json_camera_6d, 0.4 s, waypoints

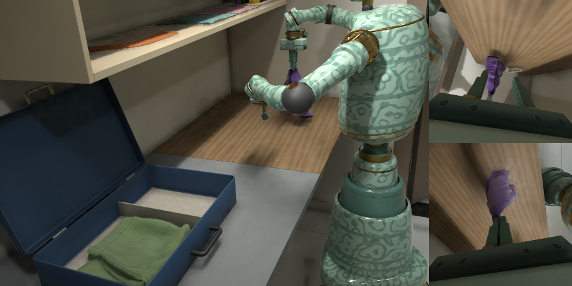R 361 -354 1908, 6 94 33, 83 14 -55, 2. L 234 -154 1678, 38 20 90, -91 -8 40, 50. Base. Camera 748, -9 -92 -39
{"right": {"position": [0.361, -0.354, 1.908], "rotation": [0.561, -0.309, 0.768, 0.826, 0.142, -0.546], "gripper": 0.002}, "left": {"position": [0.234, -0.154, 1.678], "rotation": [-0.157, 0.976, -0.152, -0.911, -0.083, 0.405], "gripper": 0.050}, "base": [0.000, 0.000, 0.000]}

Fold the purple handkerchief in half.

{"right": {"position": [0.336, -0.398, 1.851], "rotation": [0.514, -0.265, 0.816, 0.857, 0.119, -0.501], "gripper": 0.000}, "left": {"position": [0.234, -0.154, 1.678], "rotation": [-0.158, 0.976, -0.152, -0.911, -0.084, 0.404], "gripper": 0.050}, "base": [0.000, 0.000, 0.000]}
